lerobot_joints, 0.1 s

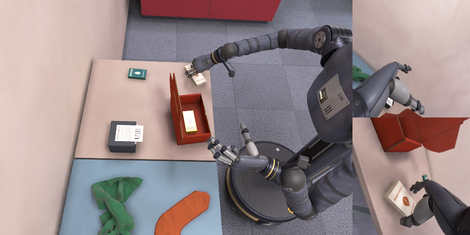R joints 5 48 -14 108 24 -57 -7, 528 -384 37, 21 -42 -88, 90 44 0, 79, tips 15 0 124, 24 94 126, 6 93 125, -10 40 66, -22 39 60. L joints 18 16 8 135 43 -55 80, 524 171 434, 47 -88 9, -87 -48 -13, 96, tips 15 12 123, 24 -105 124, 6 -106 125, -10 -40 66, -21 -39 60. Torso joints 718. Base. Camera 724 520 1134, -7 -50 -86, -100 3 6
{"right_j1.pos": 4.7, "right_j2.pos": 47.6, "right_j3.pos": -14.0, "right_j4.pos": 108.1, "right_j5.pos": 23.8, "right_j6.pos": -57.5, "right_j7.pos": -6.8, "right_grip.pos": 82, "right_thumb_x.pos": 15.0, "right_thumb_y.pos": -0.2, "right_thumb_z.pos": 124.4, "right_index_x.pos": 23.8, "right_index_y.pos": 93.8, "right_index_z.pos": 125.7, "right_middle_x.pos": 6.5, "right_middle_y.pos": 93.3, "right_middle_z.pos": 125.5, "right_ring_x.pos": -10.2, "right_ring_y.pos": 40.1, "right_ring_z.pos": 66.0, "right_little_x.pos": -21.7, "right_little_y.pos": 38.5, "right_little_z.pos": 59.5, "left_j1.pos": 17.7, "left_j2.pos": 15.7, "left_j3.pos": 7.9, "left_j4.pos": 134.9, "left_j5.pos": 42.8, "left_j6.pos": -54.7, "left_j7.pos": 80.0, "left_grip.pos": 100, "left_thumb_x.pos": 15.1, "left_thumb_y.pos": 12.3, "left_thumb_z.pos": 123.0, "left_index_x.pos": 24.0, "left_index_y.pos": -105.4, "left_index_z.pos": 124.4, "left_middle_x.pos": 6.2, "left_middle_y.pos": -106.1, "left_middle_z.pos": 125.3, "left_ring_x.pos": -10.0, "left_ring_y.pos": -40.3, "left_ring_z.pos": 65.7, "left_little_x.pos": -21.4, "left_little_y.pos": -38.7, "left_little_z.pos": 59.7, "t1.pos": 717.8, "forward.pos": 0.0, "left.pos": 0.0, "turn_left.pos": 0.0}

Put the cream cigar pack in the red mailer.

{"right_j1.pos": 4.1, "right_j2.pos": 46.6, "right_j3.pos": -14.6, "right_j4.pos": 106.2, "right_j5.pos": 22.6, "right_j6.pos": -55.2, "right_j7.pos": -7.2, "right_grip.pos": 73, "right_thumb_x.pos": 15.0, "right_thumb_y.pos": 4.2, "right_thumb_z.pos": 124.4, "right_index_x.pos": 23.8, "right_index_y.pos": 89.8, "right_index_z.pos": 125.7, "right_middle_x.pos": 6.5, "right_middle_y.pos": 88.9, "right_middle_z.pos": 125.5, "right_ring_x.pos": -10.2, "right_ring_y.pos": 40.0, "right_ring_z.pos": 65.9, "right_little_x.pos": -21.2, "right_little_y.pos": 38.6, "right_little_z.pos": 59.3, "left_j1.pos": 17.7, "left_j2.pos": 15.7, "left_j3.pos": 7.9, "left_j4.pos": 134.9, "left_j5.pos": 42.8, "left_j6.pos": -54.7, "left_j7.pos": 80.0, "left_grip.pos": 100, "left_thumb_x.pos": 15.0, "left_thumb_y.pos": 12.0, "left_thumb_z.pos": 123.1, "left_index_x.pos": 23.1, "left_index_y.pos": -105.6, "left_index_z.pos": 124.3, "left_middle_x.pos": 6.1, "left_middle_y.pos": -106.2, "left_middle_z.pos": 125.3, "left_ring_x.pos": -10.1, "left_ring_y.pos": -40.4, "left_ring_z.pos": 65.7, "left_little_x.pos": -20.5, "left_little_y.pos": -38.7, "left_little_z.pos": 60.1, "t1.pos": 717.8, "forward.pos": 0.0, "left.pos": 0.0, "turn_left.pos": 0.0}
